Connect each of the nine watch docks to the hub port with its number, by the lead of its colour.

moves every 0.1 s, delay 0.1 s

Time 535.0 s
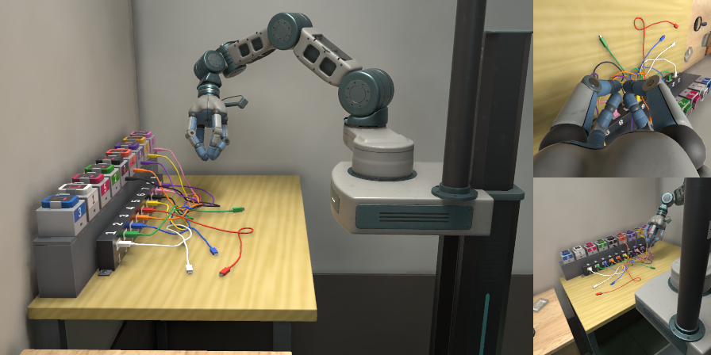C516 R463584606507581442420470449011t500485658i515500657m500515657r485500657e514507631

R509503488502481498500e482493488
R509503488503481498500e483496487
R507504488503481498500e483500487
R507505489503481499500e485501487
R507505490503481499500e488498485
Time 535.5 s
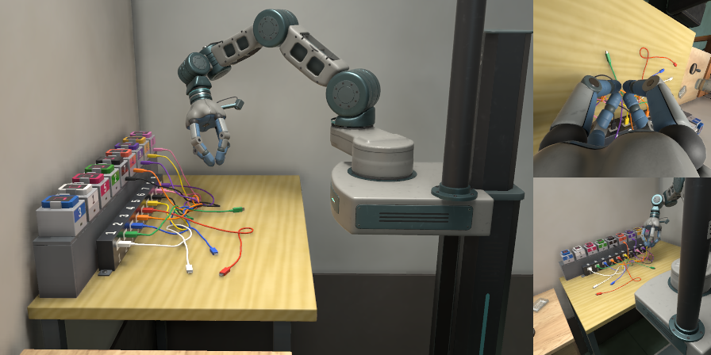C516 R468586600527583452442475423011t500485658i515500657m500515657r485500657e506505624

R507504490503481499500
R506504490503481499500
R505505491503481499500
R505505491503481500500
R504505491503481500500
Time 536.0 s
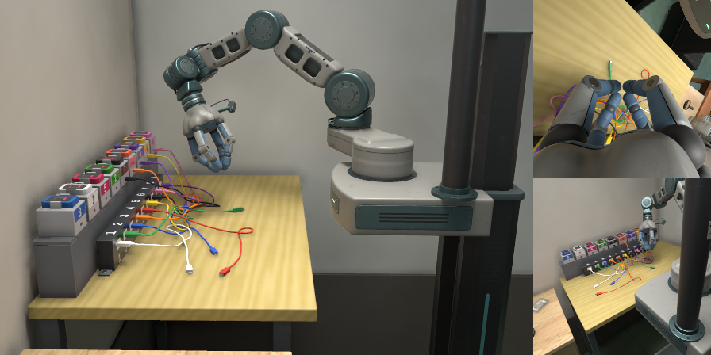C516 R471589595543585469472480406011t500485658i515500657m500515657r485500657e501507616

R504505492503481500500
R503506492503481500500
R503507492503481501500
R502506493503482501500
R501506493503482501500
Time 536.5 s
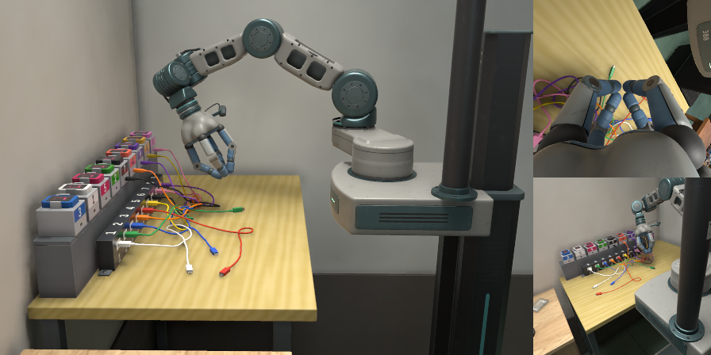C516 R473592592549586489506485401011t500485658i515500657m500515657r485500657e499512609

R500508493503481501500
R500508494502481501500
R499508495502481502500
R498509495502481502500t500498500i503500500m500502500r497500500
R498510496502483502500
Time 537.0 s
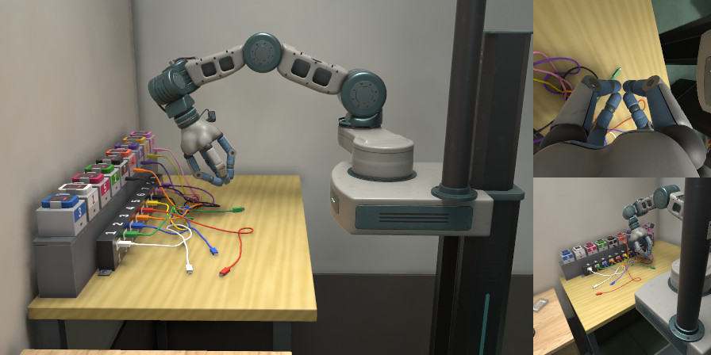C516 R473596589547588510540489409012t500484658i515500657m500516657r485500657e499521602

R497509498502484502500
R497508499502487501500i501500500
R497507499501490501500
R498506500501493501500
R499504501501496501500
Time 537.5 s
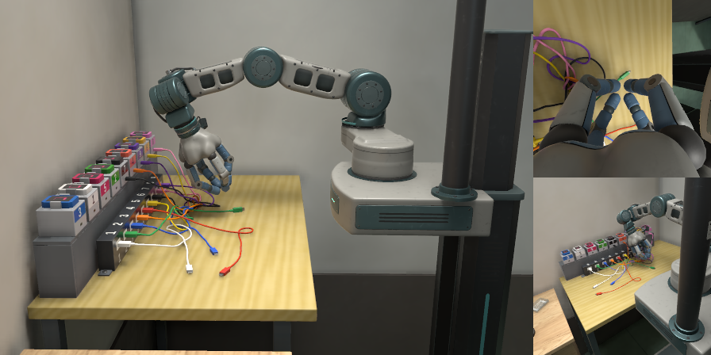C516 R471601589541588522559493419015t500483658i518500657m500517657r482500657e498528598

R499501500500498500500
hold
R500500500
hold
R501500500
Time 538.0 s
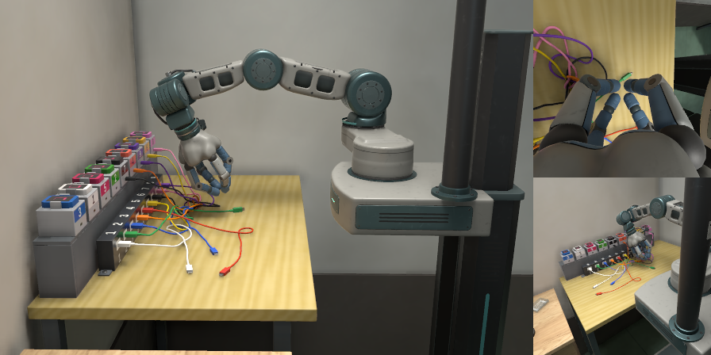C516 R471601589541588523560493420015t500483658i518500657m500517657r482500657e498529597

R504502501501500499500
R508504501501500496500
R512508501503501492500e498502497
R514511500504501488500e495503494
R514513498505501488500e493505492
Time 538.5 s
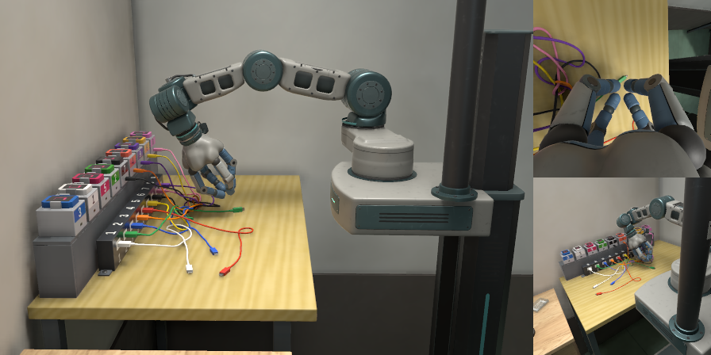C516 R476604590550583526558490419015t500483658i518500657m500517657r482500657e497530596

R512513497504501489500e491508493
R509513497503501492500e490507494
R506512498502500495500e494509496
R503510498e498509498
R503508499
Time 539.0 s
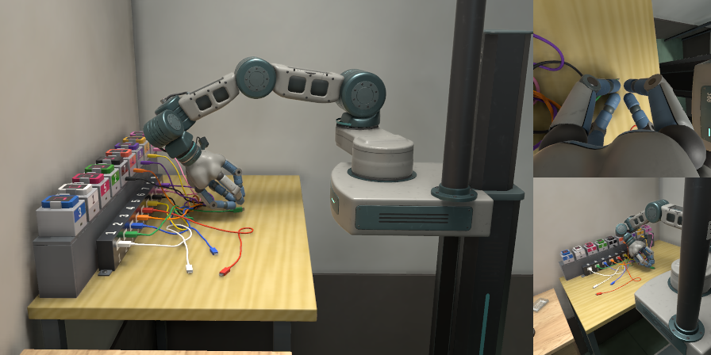C516 R481610589561574529556486418015t500483658i518500657m500517657r482500657e494534593

R501505500
R500505500
R500503499
R500503500
R500503501
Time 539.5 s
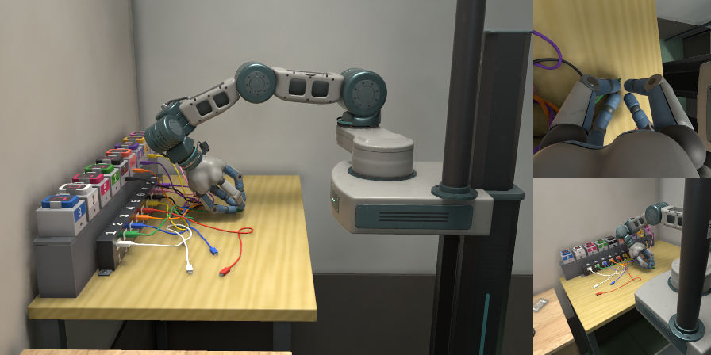C516 R481612589560574530556487418014t500483657i518500657m500517657r482500657e494537593

R499502503
R499502503t500498501
R499502504t500497501
R499503504t500495502
R499503505
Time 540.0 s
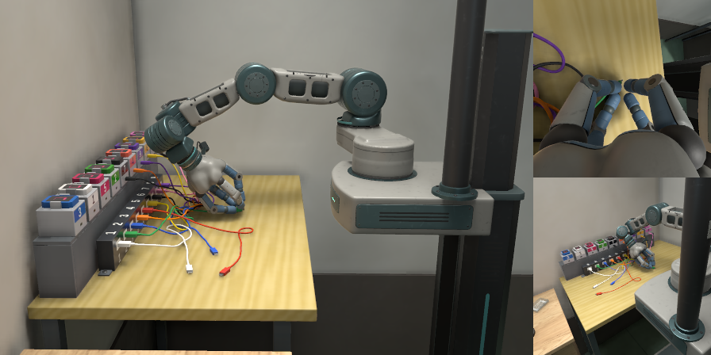C516 R480613590560574530556487418014t500484657i518500657m500517657r482500657e493537594

R499503504t500496502
R499502504
hold
Rt500501499
Rt500502499
